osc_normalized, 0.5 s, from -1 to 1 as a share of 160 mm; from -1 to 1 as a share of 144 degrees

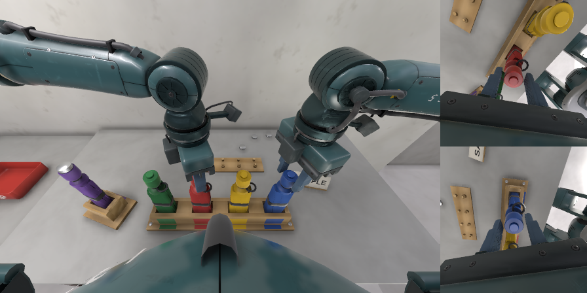R 308 -152 208, 0 0 -100, -95 -33 0, 42. L 308 48 208, 0 0 -100, -94 -34 0, 42. Base. Head 0 45. Camera 111 0 498, 71 0 -71, 0 -100 0

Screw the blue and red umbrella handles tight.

[0.002, 0.001, 0.006, 0.000, 0.000, 0.092, 0.53, 0.004, 0.001, -0.002, 0.001, 0.003, 0.092, 0.53, 0.000, 0.000, 0.000, 0.000, 0.000]
